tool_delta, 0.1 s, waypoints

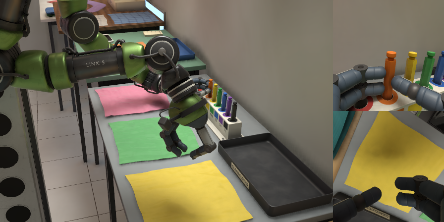R 46 487 723, 1 100 0, -79 0 61, 17, tips 0 -18 129, 12 17 131, -12 17 131. L 155 541 1214, 99 0 -14, -14 -1 -99, 7, tips 0 12 129, 12 -12 131, -12 -12 130. Base. Camera 634, 0 46 89, 100 0 0

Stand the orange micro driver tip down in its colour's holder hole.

R500500500500500500501t500500500i500499500m500500500 L500500500500500501506t500503500i500497500m500497500 B500500500
